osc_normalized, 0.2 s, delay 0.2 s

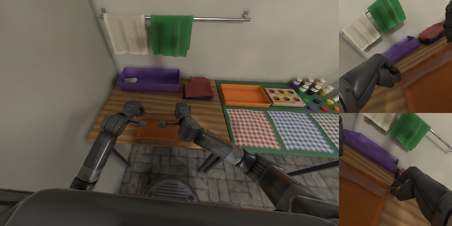R 467 0 901, 41 13 -91, 91 5 41, 1, tips 15 35 125, 21 50 126, 7 53 127, -13 47 122, -28 49 109. L 462 197 901, 41 -12 -91, -91 4 -41, 1, tips 16 -36 125, 22 -53 126, 6 -51 126, -13 -47 122, -28 -49 109. Base. Head 5 52. Camera 72 7 1419, 60 5 -80, 9 -100 0

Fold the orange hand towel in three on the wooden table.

[-0.092, -0.002, -0.071, 0.009, -0.078, -0.011, 1.00, 0.000, 0.000, 0.000, -0.001, -0.006, -0.006, 0.000, 0.000, 0.000, 0.000, 0.000, 0.000, 0.000, 0.000, 0.000, -0.091, -0.001, -0.070, -0.002, -0.079, 0.006, 1.00, 0.000, 0.000, 0.000, 0.000, 0.000, 0.000, 0.000, 0.000, 0.000, 0.000, 0.000, 0.000, 0.000, 0.000, 0.000, 0.000, 0.000, 0.000, 0.000, 0.000]
